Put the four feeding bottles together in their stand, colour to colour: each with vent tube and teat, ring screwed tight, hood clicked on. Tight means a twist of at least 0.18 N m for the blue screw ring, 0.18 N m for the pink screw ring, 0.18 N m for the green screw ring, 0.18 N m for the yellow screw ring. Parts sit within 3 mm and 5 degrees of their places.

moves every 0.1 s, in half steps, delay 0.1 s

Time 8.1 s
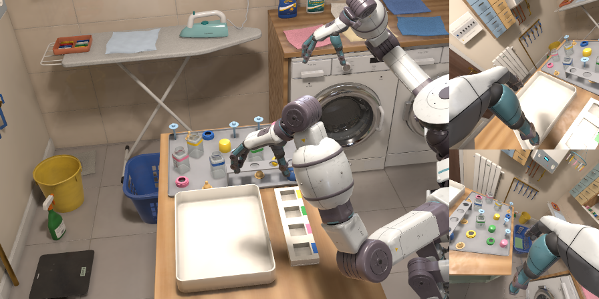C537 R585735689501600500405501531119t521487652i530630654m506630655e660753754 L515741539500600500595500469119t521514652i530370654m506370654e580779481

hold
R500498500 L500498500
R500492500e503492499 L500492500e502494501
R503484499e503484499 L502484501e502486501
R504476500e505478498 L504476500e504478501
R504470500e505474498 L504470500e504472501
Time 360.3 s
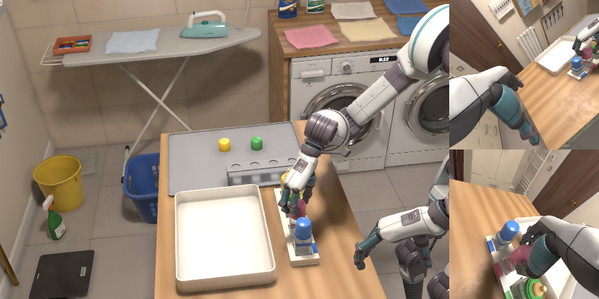C537 R544783543498600500427499432045t521525653i534590654m508591655e602786652 L582731439500600500599500486119t521514652i530370654m506370654e713711408

Rt500494500i499507500m500506499
Rt500496500i500504500m500503499
Rt500499500i500501500
hold
R500496500t500499500i500501500m501501500
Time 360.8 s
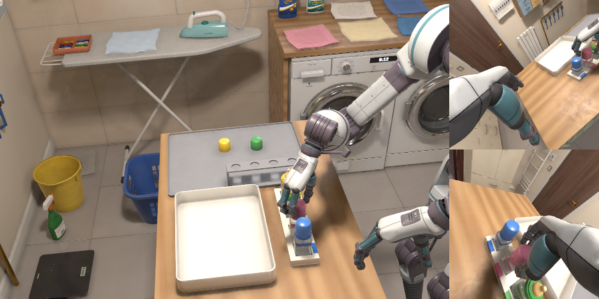C537 R544783543498600500427499432056t521520653i534596655m509596654e602786652 L582731439500600500599500486119t521514652i530370654m506370654e713711408

R500476500t500498500i500502500m501502500
R500452504
R496434522m500501500
R491434546
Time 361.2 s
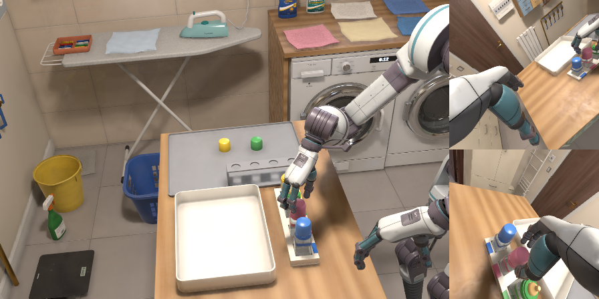C537 R544775544498600500427498432059t521518653i534598654m509598654e598784651 L582731439500600500599500486119t521514652i530370654m506370654e713711408

R485456578501502498500e495484545
R479480599501504498500
R477500611501506498500
R477506611501506498500
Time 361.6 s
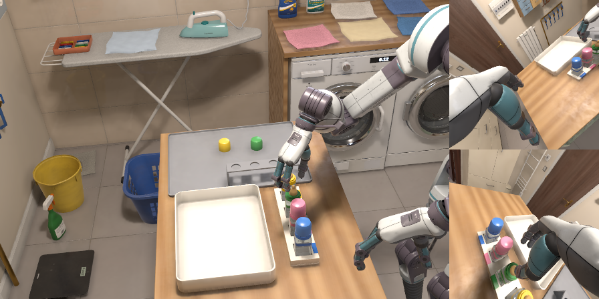C537 R540769563498600500425499434060t521518653i534598654m509598654e600780665 L582731439500600500599500486119t521514652i530370654m506370654e713711408

R477514611501504498500
R476518608501504498500
R476522608503506499500
R477526609
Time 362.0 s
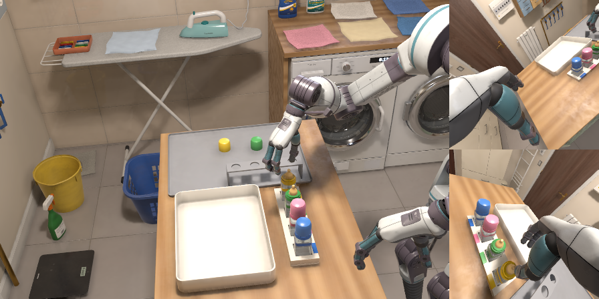C537 R535772587499600500423500436060t521518653i534598654m509598654e610776684 L582731439499600500599501486119t521514652i530370654m506370654e713711408

R477530609500504500500e560482572
R478532607500506500500e562486562
R477532605e560484557
R476530607503504499500e555480551
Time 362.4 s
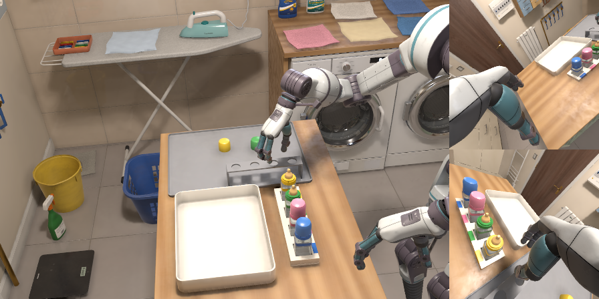C537 R530779610500600500421500439060t521518653i534598654m509598654e623773698 L582730439499600500599501486119t521514652i530370654m506370654e713711408

R476532607501504498500
R476534607500506500500
R476534607
R478532607502504501500
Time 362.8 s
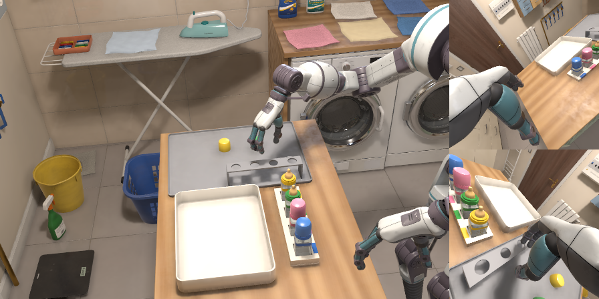C537 R526785629500600500419500441060t521518653i534598654m509598654e631770705 L582731439500600500599500486119t521514652i530370654m506370654e713711408

R478532607503506499500
R478532607e532494517
R476532607500504500500e527496513
R478534601500504500500
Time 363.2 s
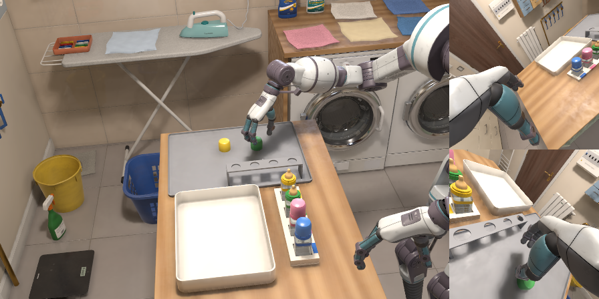C537 R521792655501600500418500443060t521518653i534598654m509598654e641767711 L582731439499600500599500486119t521514652i530370654m506370654e713711408

R483536579502504501500
R489538551
R495526524
R500510506
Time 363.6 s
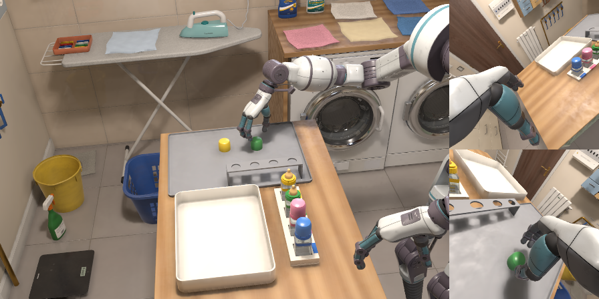C537 R518799667501600500417501445060t521518653i534598654m509598654e644767713 L582731439500600500599500486119t521514652i530370654m506370654e713711408

hold
hold
hold
hold
R498514499501500498500
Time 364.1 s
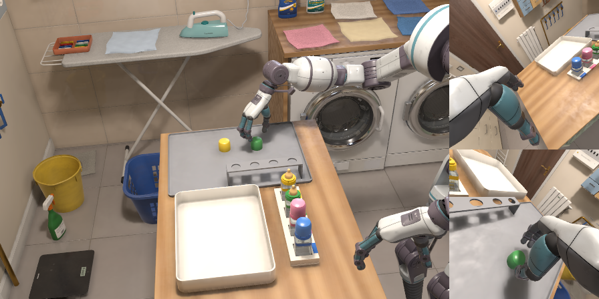C537 R518799667500600501417501445060t521518653i534598654m509598654e644767713 L582731439500600500599500486119t521514652i530370654m506370654e713711408

R498528499
R498536499
R500536500
R500534500
